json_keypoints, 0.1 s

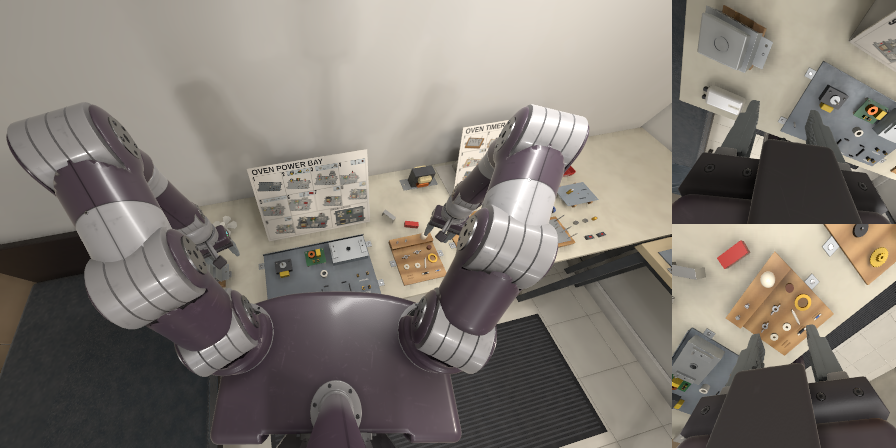R 399 -337 168, 1 0 -100, -41 -91 0, 54. L 310 332 208, 1 0 -100, 47 -88 0, 59. Base. Camera 31 1 905, 49 0 -87, -1 -100 0
{"right": {"points": [397.9, -336.7, 287.9, 413.8, -303.1, 168.0, 383.3, -370.1, 167.8]}, "left": {"points": [309.6, 331.6, 327.8, 328.8, 297.0, 207.8, 291.8, 366.6, 207.7]}, "base": [0.0, 0.0, 0.000]}

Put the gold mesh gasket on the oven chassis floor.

{"right": {"points": [398.7, -337.2, 287.5, 414.4, -303.4, 167.7, 383.9, -370.4, 167.4]}, "left": {"points": [310.1, 331.2, 327.6, 329.3, 296.8, 207.6, 292.3, 366.4, 207.6]}, "base": [-3.7, 21.0, -0.081]}
